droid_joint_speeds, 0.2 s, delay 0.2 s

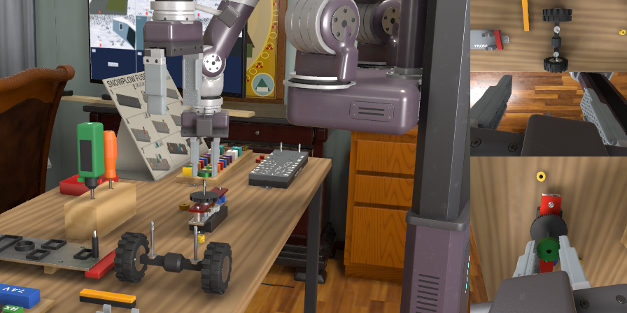R joints -53 35 44 70 0 31 -63, 313 154 128, 0 0 -100, 90 43 0, 29. L joints 62 0 26 113 -1 41 -62, 200 460 315, -1 0 -100, 0 -100 0, 92. Torso joints 832. Base. Camera -332 1338 461, 43 -88 -22, -90 -44 2

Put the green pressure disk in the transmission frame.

[0.01, 0.08, 0.00, -0.05, 0.00, -0.04, -0.01, 1.00, 0.00, 0.00, 0.00, 0.00, 0.00, 0.00, 0.00, 0.02, 0.000, 0.000, 0.000, 0.00]
